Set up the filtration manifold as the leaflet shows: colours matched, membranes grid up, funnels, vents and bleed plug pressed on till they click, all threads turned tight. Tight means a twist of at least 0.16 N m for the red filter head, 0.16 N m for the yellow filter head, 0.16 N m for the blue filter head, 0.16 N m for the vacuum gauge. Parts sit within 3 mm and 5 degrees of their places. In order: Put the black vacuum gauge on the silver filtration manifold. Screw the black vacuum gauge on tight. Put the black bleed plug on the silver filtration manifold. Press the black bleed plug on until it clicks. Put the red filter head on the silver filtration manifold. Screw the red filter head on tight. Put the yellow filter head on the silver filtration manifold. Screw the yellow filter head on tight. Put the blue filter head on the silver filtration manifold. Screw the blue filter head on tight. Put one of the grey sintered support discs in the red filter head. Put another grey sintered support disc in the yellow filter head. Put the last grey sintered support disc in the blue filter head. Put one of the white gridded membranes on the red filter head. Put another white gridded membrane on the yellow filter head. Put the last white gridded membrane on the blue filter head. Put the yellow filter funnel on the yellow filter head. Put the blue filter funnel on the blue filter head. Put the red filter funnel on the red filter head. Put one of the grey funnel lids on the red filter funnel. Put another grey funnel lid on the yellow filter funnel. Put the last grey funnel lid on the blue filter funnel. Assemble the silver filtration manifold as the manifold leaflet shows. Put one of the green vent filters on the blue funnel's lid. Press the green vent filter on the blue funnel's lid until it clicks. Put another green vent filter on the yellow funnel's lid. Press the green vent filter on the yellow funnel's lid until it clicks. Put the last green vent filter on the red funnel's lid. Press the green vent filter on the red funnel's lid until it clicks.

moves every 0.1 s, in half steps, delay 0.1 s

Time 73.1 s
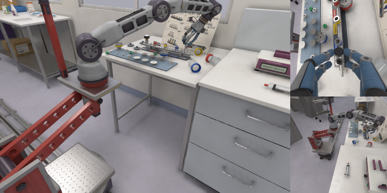C534 R576591553445581521559520578019t519483646i518519648m482527647r482473646e522535506

R509520481536502505500
hold
R500500500500500500500
hold
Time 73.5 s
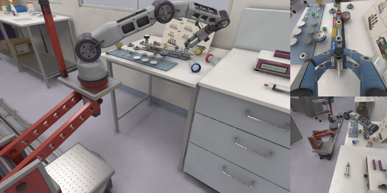C534 R577594550442572539559504581019t519483646i518519648m482527647r482473646e523534502

hold
R502500498506500497500
R505502495513500494500
R503506494513500496500
